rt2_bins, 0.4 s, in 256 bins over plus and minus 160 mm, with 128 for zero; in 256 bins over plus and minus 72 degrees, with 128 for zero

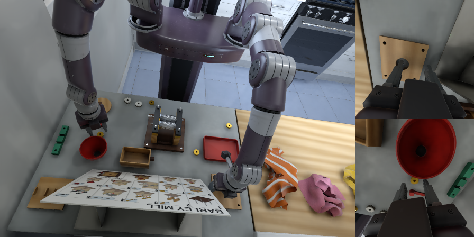R 401 -326 52, 0 -1 -100, 50 -87 1, 44. L 582 170 28, 0 0 -100, 0 -100 0, 57. Base. Camera 747 -86 716, -56 10 -83, -5 99 15

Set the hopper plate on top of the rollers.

0 128 128 128 128 128 128 135 128 128 118 128 128 128 100 128 128 128
